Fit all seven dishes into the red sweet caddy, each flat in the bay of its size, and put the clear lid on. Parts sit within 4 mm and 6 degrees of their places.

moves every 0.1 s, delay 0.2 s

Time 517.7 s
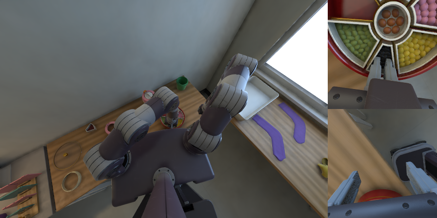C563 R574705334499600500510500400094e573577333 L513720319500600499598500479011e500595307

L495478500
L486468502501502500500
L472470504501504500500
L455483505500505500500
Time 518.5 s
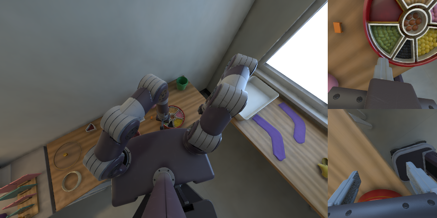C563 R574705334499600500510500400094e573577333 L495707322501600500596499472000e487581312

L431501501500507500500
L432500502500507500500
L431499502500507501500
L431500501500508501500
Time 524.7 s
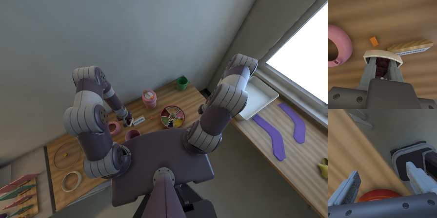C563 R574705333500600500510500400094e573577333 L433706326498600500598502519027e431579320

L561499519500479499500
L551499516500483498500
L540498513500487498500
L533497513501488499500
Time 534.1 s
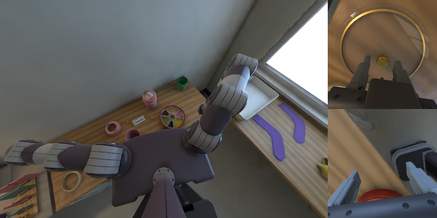C563 R575704334500600500510500400094e574577333 L317720265500600501550499587047e368615260

L501503499
hold
L501500500
hold
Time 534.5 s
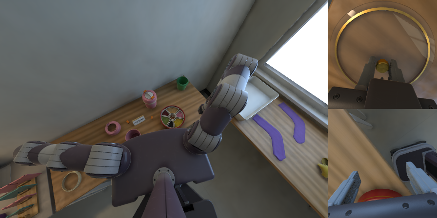C563 R575704334500600500510500400094e574577333 L317724265500600500550499587025e368620260

hold
L501500500500500500490
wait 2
L501493500
L501484500
L504466501499500501500
L513451504
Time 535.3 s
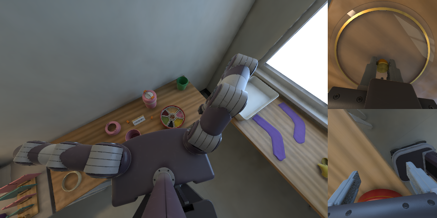C563 R575704334500600500510500400094e574577333 L317724265501600500550499587025e368619260

L529442510500500500500
L545442515
L556447519
L563455522
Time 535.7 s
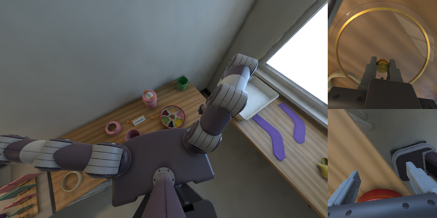C563 R575704334500600500510500400094e575577333 L323706268499600500550501587025e369595262

L565472523
L565487523
L564496523
L564499523
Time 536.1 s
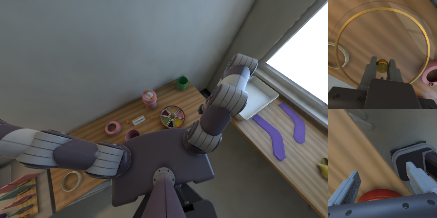C563 R575704334500600500510500400094e574577333 L348688277498600500550501587025e379568269

L565499523
L565499523
L564499523
L564499523
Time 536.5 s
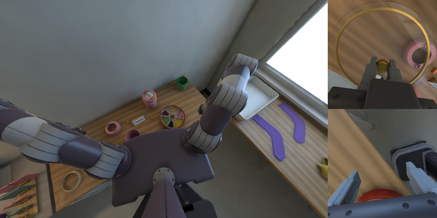C563 R575704334500600500510500400094e574577333 L376687287499600500550500587025e389561280

L564499524
Re500500499 L565499524e543500544
L565499523e551501540
L564499523e559501533
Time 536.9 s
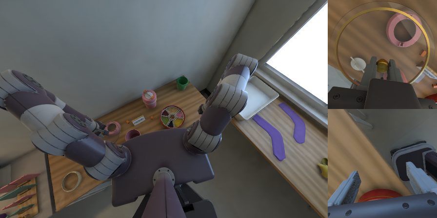C563 R575704334500600500510500400094e574577333 L403687296499600500550501587025e403560296

L565499523e565501526
L564498523e567499519
L565499523e567500511
L564499523
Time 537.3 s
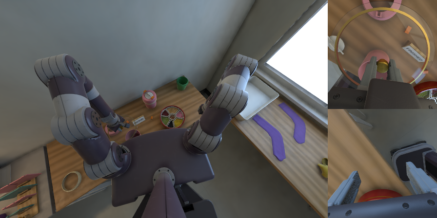C563 R575705334500600500510500400094e573577332 L427687305498600499550501587025e429560311

L563499523
L564499523
L564498523
L564497525500500499500
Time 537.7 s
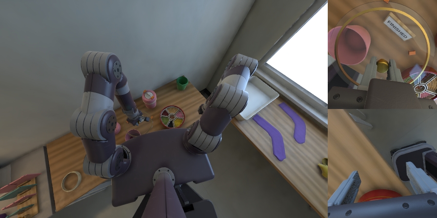C563 R574704334500600500510500400094e573577332 L457687316498600500550501587025e457560314

L565496527
L564497524
L564501522
L562507522
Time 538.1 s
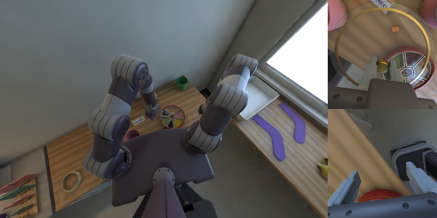C563 R574704334500600500510500400094e573577332 L484687326499600499550501587025e476562311

L555519519
L545531515
L528538509
L513538504
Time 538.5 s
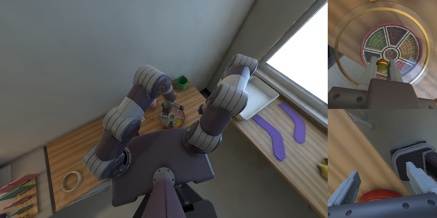C563 R574704334499600500510500400094e572577332 L510692335498600499550501587025e490572310

L504527502
L500514500
L499505499
L500501499
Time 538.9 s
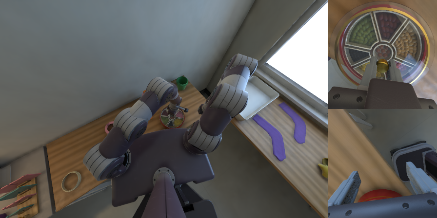C563 R574704333499600500510500400094e572577332 L517707338499600500550501587025e496588312

hold
hold
hold
hold
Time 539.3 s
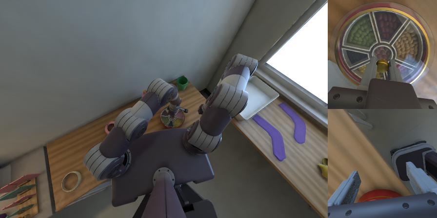C563 R574704333499600500510500400094e572577332 L518709338499600500550500587025e496589313

L498498499
L497498498
hold
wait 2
L500500499499500500500
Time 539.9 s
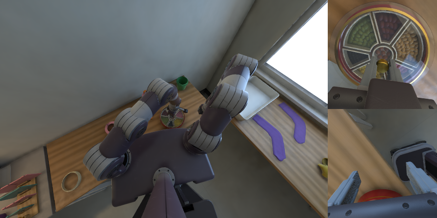C563 R574704333499600500510500400094e572577332 L517709338499600500550500587025e496589313

L500501499498500500500
L499503499498500501500
L499504499498500502500
L499504499
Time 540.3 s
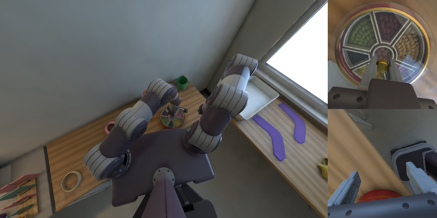C563 R574704334499600500510500400094e572577332 L517709338499600498550502587025e496590313

L500503499
L499503499
L499502499
hold
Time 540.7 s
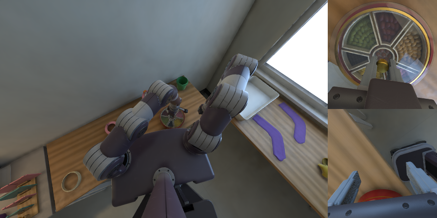C563 R574704333499600500510500400094e572577332 L517712338497600496550504587025e496593314

hold
L500500499
L501502500
L501503500501500499500
L500504500501501498500
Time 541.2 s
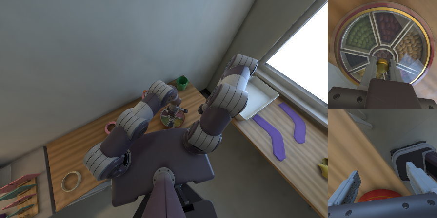C563 R574704334499600500510500400094e572577332 L517712338498600497550504587025e496594314

L500506500501501499500
L500508500501500499500
L499510500501500499500
L499512499
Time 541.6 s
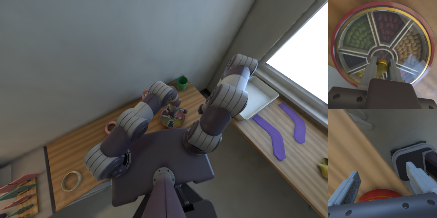C563 R574704334499600500510500400094e573577333 L518714339499600499550501587025e496595315

L498512499
hold
L498507499
L498503499
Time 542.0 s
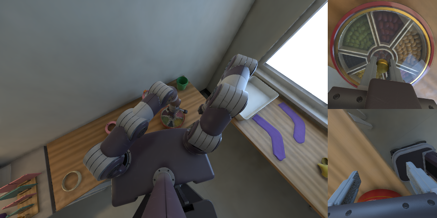C563 R574704334499600500510500400094e573578334 L518714339500600500550500587025e497595315

L498502499
hold
hold
hold
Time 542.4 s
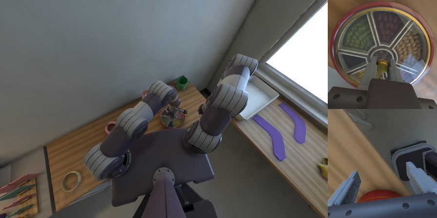C563 R574704334499600500510500400094e572577332 L517714338500600500550500587025e496594314

L499499499
hold
hold
hold
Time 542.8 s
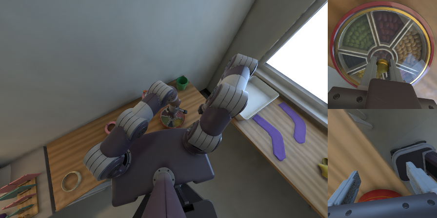C563 R574704334499600500510500400094e572577332 L517714338500600500550500587025e496594314

L499498499
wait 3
L499498499500500500515
L499499499
hold
hold
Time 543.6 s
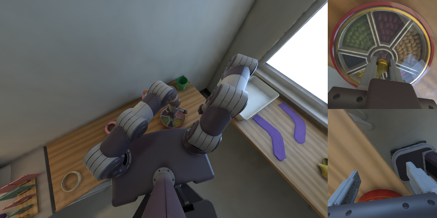C563 R574704333499600500510500400094e572577332 L517714338500600500550500587033e496594314

L500499499500500500506
L499496499
L498491498
L493477497
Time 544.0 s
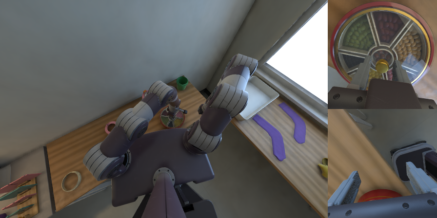C563 R574704334499600500510500400094e572577332 L518714338500600500550500587046e496594314

L486460495500500500540
L472450490500500501540
L455449484500500501518
L446458482
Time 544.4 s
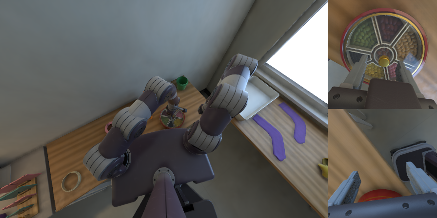C563 R574704333499600500510500400094e572577332 L515704337501600500550499587076e493584313

L444475481
L454488485
L470496489
L484499493
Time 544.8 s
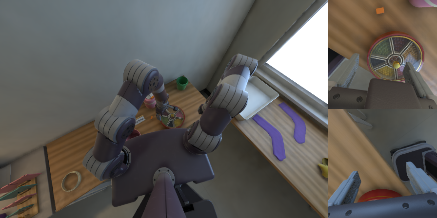C563 R574704334499600500510500400094e573577333 L494687331501600501550499587094e480564310

hold
hold
L499500499
hold
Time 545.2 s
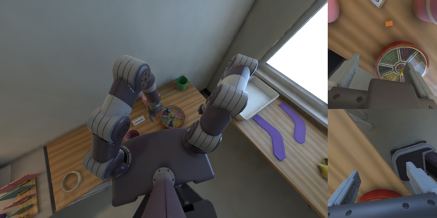C563 R574704334499600500510500400094e573577332 L486686328500600500550500587094e476561310

hold
L499499499
hold
hold
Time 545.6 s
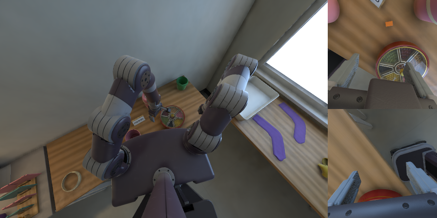C563 R574704334499600500510500400094e573577332 L486686328500600500550500587094e476562310

hold
hold
hold
hold
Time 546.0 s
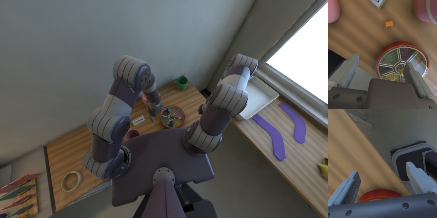C563 R574704334499600500510500400094e573577332 L486686328500600500550500587094e476561310

done
